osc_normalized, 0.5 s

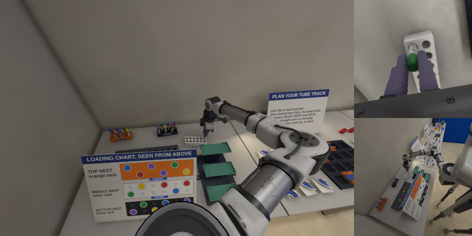R 770 -119 879, 0 2 -100, -100 -8 0, 15. Base. Camera 253 8 1466, 74 7 -67, 9 -100 0

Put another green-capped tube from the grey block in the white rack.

[0.000, 0.000, -0.017, 0.000, 0.000, 0.000, 0.49, 0.000, 0.000, 0.000]
